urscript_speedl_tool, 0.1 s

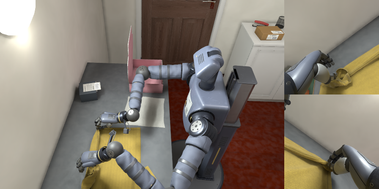R -238 1034 769, -56 83 1, -83 -56 2, 0, tips 15 42 123, 21 54 126, 4 54 125, -12 49 122, -28 51 110. L -251 996 519, -21 98 1, 98 21 -3, 26, tips 15 -26 124, 21 -67 126, 4 -67 125, -12 -68 122, -28 -70 109. Base. Camera 1879, 1 70 71, 100 -1 0

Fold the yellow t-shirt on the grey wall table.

speedl(in_tool([0.000, 0.000, 0.000, 0.00, 0.00, 0.00]), a=5) # right
rq_move(255) # right
set_thumb([0.000, 0.000, 0.000]) # right
set_index([0.000, 0.000, 0.000]) # right
set_middle([0.000, 0.000, 0.000]) # right
set_ring([0.000, 0.000, 0.000]) # right
set_little([0.000, 0.000, 0.000]) # right
speedl(in_tool([0.011, -0.004, 0.057, -0.27, 0.02, 0.00]), a=5) # left
rq_move(181) # left
set_thumb([0.000, 0.000, 0.000]) # left
set_index([0.000, 0.000, 0.000]) # left
set_middle([0.000, 0.000, 0.000]) # left
set_ring([0.000, 0.000, 0.000]) # left
set_little([0.000, 0.000, 0.000]) # left
set_base([0.000, 0.000, 0.00])
